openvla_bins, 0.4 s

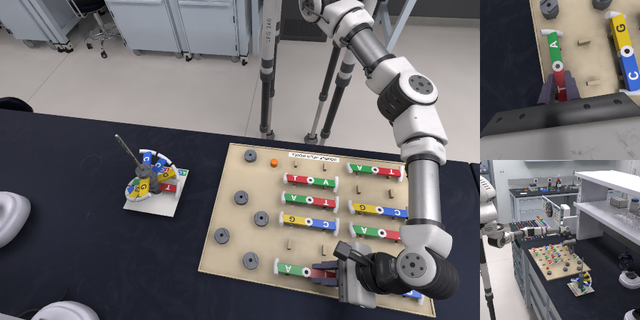R 178 258 573, -52 36 77, 18 -84 51, 19. Base. Camera 668, -6 -53 -84

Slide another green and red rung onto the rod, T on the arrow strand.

113 98 93 128 131 133 21 128 128 128
